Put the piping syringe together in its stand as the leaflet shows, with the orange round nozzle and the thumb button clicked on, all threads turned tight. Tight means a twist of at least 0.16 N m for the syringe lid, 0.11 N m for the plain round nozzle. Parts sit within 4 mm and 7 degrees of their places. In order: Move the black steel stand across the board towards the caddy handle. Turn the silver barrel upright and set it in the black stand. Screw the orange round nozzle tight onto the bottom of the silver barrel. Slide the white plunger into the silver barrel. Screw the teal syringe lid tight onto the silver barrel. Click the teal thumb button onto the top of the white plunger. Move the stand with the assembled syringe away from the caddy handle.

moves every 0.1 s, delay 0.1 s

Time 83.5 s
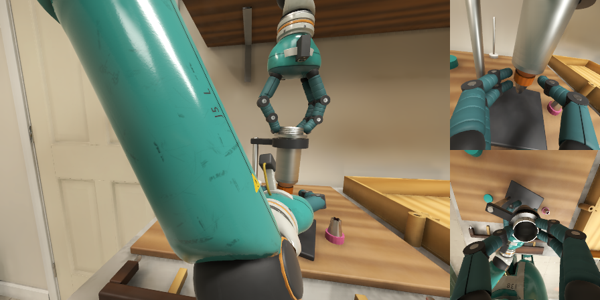C508 R531496328500600500600500499035t500473645i512524646m488527647e592429285 L533532329548514587587483454040t500530645i512472646m488472646e471457278 E490508

R499501498
R499501498t500514495i500491497m500487496
Rt500516495i500489497m500485496
R499501498t500509498i500494499m500492498
Rt500501500i500499500m500499500
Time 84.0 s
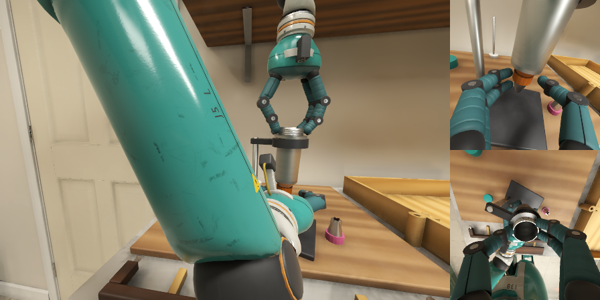C508 R531497328499600500600501499035t500473645i512524646m488527647e592429285 L533532329548514587587483454040t500530645i512472646m488472646e471457278 E490508

Rt500498500i500501500m500501500
Rt500497500i500502500m500502500
Rt500496500i500503500m500503500
Rt500494500i500505500m500506500
Ri500506500m500504500
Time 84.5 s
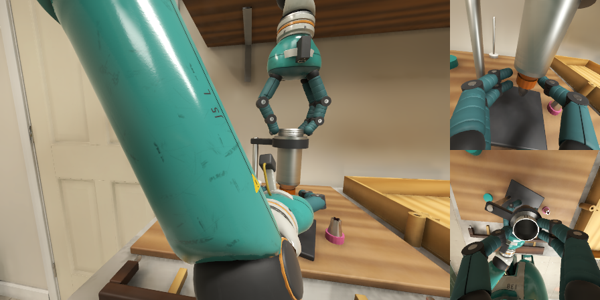C508 R531497328499600500600501499042t500470646i512528646m488529647e592429285 L533532329548514587587483454040t500530645i512472646m488472646e471457278 E490508

Rt500497500i500506500
Ri500503500
hold
hold
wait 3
R500500500500495500500
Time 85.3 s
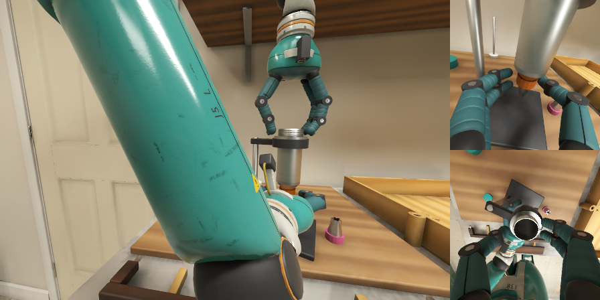C508 R531497328499600500600501499051t500465646i512534646m488533647e592429285 L533532329548514587587483454040t500530645i512472646m488472646e471457278 E490508

R500499500500484500500
R500499500500470500500
R500500499499458500500e502505502
R500500499499451500500
R500499500500448500500
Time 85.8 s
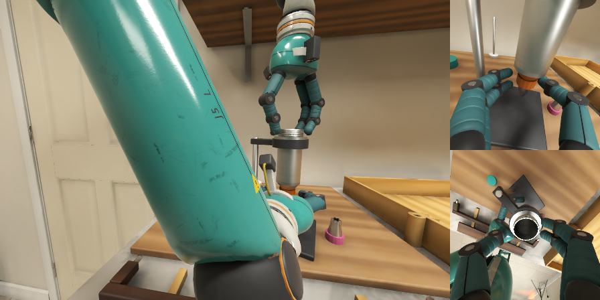C508 R531497327500600499588501548051t500465646i512534646m488533647e593431286 L533532329548514587587483454040t500530645i512472646m488472646e471457278 E490508

R501500500500452500500
R500499500499462500500e501504502
R500500499499474500500
R499500499500488500500
R500499500500497500500
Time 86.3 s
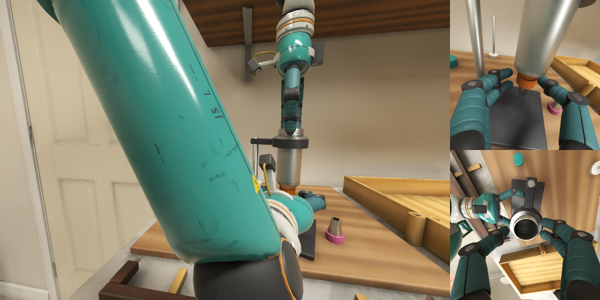C508 R531497327501600499536501593051t500465646i512534646m488533647e594434287 L533532329548514587587483454040t500530645i512472646m488472646e471457278 E490508

hold
hold
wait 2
R500502500501500501500 L500500499
R500503500 L499499498499500500500
L499499497498500500500
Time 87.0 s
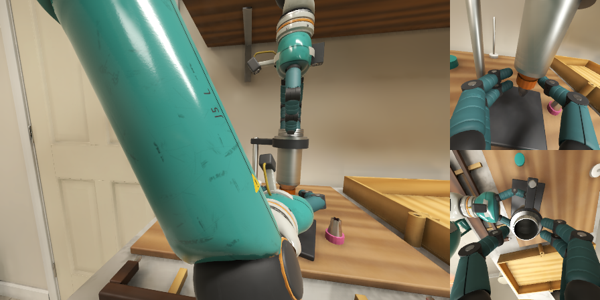C508 R531497327500600500535500594051t500465646i512534646m488533647e594434287 L533532329548514587587483454040t500530645i512472646m488472646e471457278 E490508

L498498497498500500500
L498499496498500500500
L498498496
L499498497499500500500
L499499499499500500500
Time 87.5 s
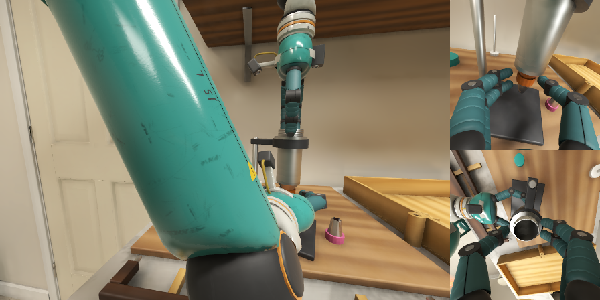C508 R531497327500600500535500594051t500465646i512534646m488533647e594434287 L532531327548516586587482455040t500530645i512472646m488472646e470455278 E490508

hold
hold
Rt500501500m500499500 L500500500t500498500i500502500m500502500
Rt500504499i500498500m500497499 Lt500496500i500503500m500503500
Rt500501500m500499500 Lt500498500i500502500m500502500
Rt500504499i500497500m500497499 Lt500495499i500504499m500504499
